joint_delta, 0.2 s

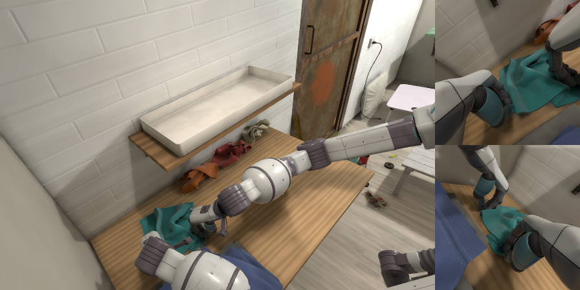R joints 90 10 -62 79 19 -84 62, 885 90 19, 4 0 -100, 99 -12 4, 0, tips 22 57 146, 29 71 152, 6 74 151. L joints 92 21 -37 50 60 -63 -29, 1014 211 19, 3 -2 -100, -80 60 -4, 0, tips 22 -53 148, 29 -73 152, 6 -74 152. Torso joints 374. Base. Camera 617 558 844, 27 -75 -61, -96 -25 -11

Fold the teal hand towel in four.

R496500499500500499501500t501500501i500495499m500499501 L498500499496500500497499t501493499i500509498m500503500 B500500500
